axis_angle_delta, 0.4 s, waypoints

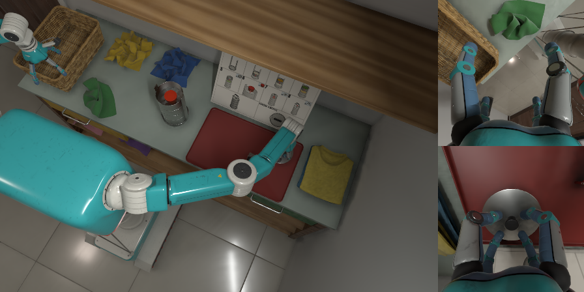R 479 -632 33, 0 -1 -100, 71 70 -1, 42, tips 0 -28 123, 29 0 123, 0 28 123, -27 0 123. L 339 298 275, -1 0 -100, 0 -100 0, 126, tips 0 73 123, 73 0 123, 0 -73 123, -73 0 123. Base. Camera -44 -583 1330, 31 14 -94, 40 -92 0

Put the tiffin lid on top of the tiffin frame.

right position: 0.1 0.0 -1.1; rotation: -0.58 -0.67 -0.46 0.1; gripper: 3.3; thumb: 0.0 0.5 -0.1; index: -0.8 0.0 -0.2; middle: 0.0 -0.8 -0.3; ring: 0.8 0.0 -0.3
left position: 0.0 0.0 0.0; rotation: 0.46 -0.88 0.09 0.4
base: 0.0 0.0 0.0
